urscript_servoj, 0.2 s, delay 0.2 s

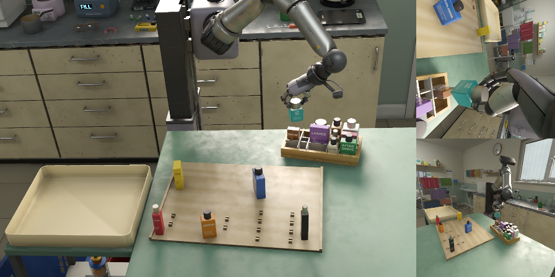R joints 140 15 -36 88 -4 -91 118, 325 -384 193, -9 42 -90, -98 -22 0, 30, tips 13 18 104, 20 60 106, 5 60 105, -8 35 51. Torso joints 816. Base. Camera 268 -1876 1102, -13 81 -57, 99 10 -8
servoj([2.4389, 0.2595, -0.6359, 1.5437, -0.0675, -1.5959, 2.0606])
rq_move(162)
set_thumb([0.013, 0.018, 0.104])
set_index([0.020, 0.060, 0.106])
set_middle([0.005, 0.060, 0.105])
set_ring([-0.008, 0.035, 0.051])
set_torso([0.816])
set_base([0.000, 0.000, 0.0000])

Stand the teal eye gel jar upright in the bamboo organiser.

servoj([2.4053, 0.2701, -0.6389, 1.6729, 0.2426, -1.5165, 2.3532])
rq_move(208)
set_thumb([0.013, 0.023, 0.104])
set_index([0.020, 0.057, 0.105])
set_middle([0.005, 0.058, 0.105])
set_base([0.000, 0.000, 0.0003])
